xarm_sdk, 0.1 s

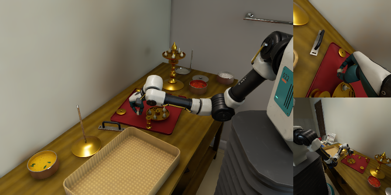R 508 -413 54, -8 -12 -99, 86 -52 0, 3, tips 15 34 125, 15 60 126, 6 44 67, -9 41 59, -21 40 54. Base. Camera 423 505 728, 4 -84 -54, -100 -3 -2
arm.set_servo_cartesian([507.8, -413.0, 53.5, -179.8, 8.0, 59.0])
arm.set_gripper_position(27)
arm.move_thumb(14.9, 34.1, 124.9)
arm.move_index(15.4, 60.4, 126.1)
arm.move_middle(6.3, 43.9, 66.8)
arm.move_ring(-9.4, 40.7, 59.5)
arm.move_little(-21.1, 40.3, 53.8)
base.move(0.0, 0.0, 0.0)

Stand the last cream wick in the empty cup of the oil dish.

arm.set_servo_cartesian([497.9, -452.7, 54.3, -179.7, 8.0, 68.5])
arm.set_gripper_position(0)
arm.move_thumb(15.9, 42.6, 122.9)
arm.move_index(16.4, 53.7, 123.6)
arm.move_middle(6.2, 43.8, 66.6)
arm.move_ring(-9.5, 40.9, 59.3)
arm.move_little(-20.7, 40.3, 53.6)
base.move(-0.1, 0.0, 0.0)
